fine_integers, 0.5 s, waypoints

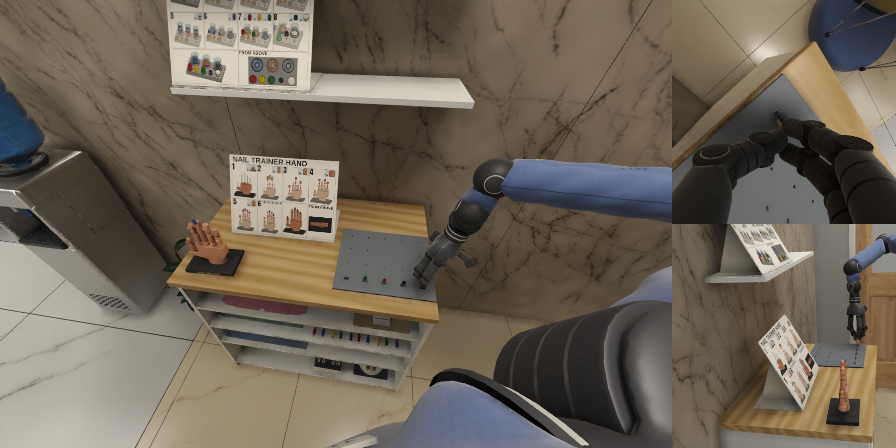R 439 -501 64, 6 21 -97, -22 96 20, 0, tips 0 -7 176, 15 7 177, -15 5 177. Head -26 43. Camera 127 -45 745, 65 -31 -69, -43 -90 0
43949,-50071,6424,-3202,30213,3159,0,0,-731,17573,1517,667,17743,-1517,491,17735,-4496,7558

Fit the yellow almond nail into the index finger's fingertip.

43980,-50035,7583,-3209,30220,3165,0,0,-113,17359,1517,120,17487,-1517,99,17593,-4475,7558
